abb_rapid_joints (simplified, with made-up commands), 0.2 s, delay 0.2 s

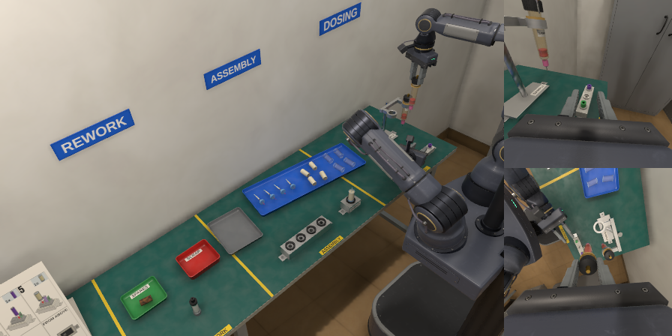R joints -22 16 -7 76 -18 93 121, 449 -200 1173, 0 -1 -100, 96 -27 0, 33. L joints -6 64 19 122 131 44 -23, 358 -171 904, 19 -95 -26, -98 -20 0, 34. Torso joints 511. Base. Camera -254 1050 1985, 62 -40 -67, -61 -78 -10
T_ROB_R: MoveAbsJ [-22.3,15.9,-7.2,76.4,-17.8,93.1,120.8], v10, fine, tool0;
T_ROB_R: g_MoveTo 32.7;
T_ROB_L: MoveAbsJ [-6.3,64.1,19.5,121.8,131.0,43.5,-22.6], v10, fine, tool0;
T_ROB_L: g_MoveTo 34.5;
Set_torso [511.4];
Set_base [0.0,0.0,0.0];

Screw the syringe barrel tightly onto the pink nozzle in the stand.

T_ROB_R: MoveAbsJ [-23.5,26.2,-6.5,61.8,-16.8,97.9,121.6], v300, fine, tool0;
T_ROB_R: g_MoveTo 22.8;
T_ROB_L: MoveAbsJ [-5.9,63.7,19.3,122.4,130.6,43.7,-22.6], v20, fine, tool0;
Set_base [0.0,-0.1,0.0];
